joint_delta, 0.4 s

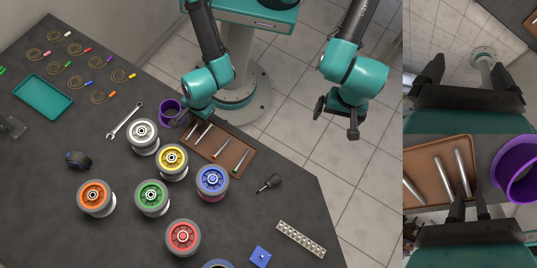R joints -22 56 91 -27 44 63, 667 -17 48, -1 0 -100, -34 -94 0, 24. L joints 3 31 93 -24 56 11, 641 375 198, 1 0 -100, 0 -100 0, 94. Camera 1170 122 1032, -41 -10 -91, -26 97 1

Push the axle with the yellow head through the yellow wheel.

R502508500496493509500 L500502496502506499500
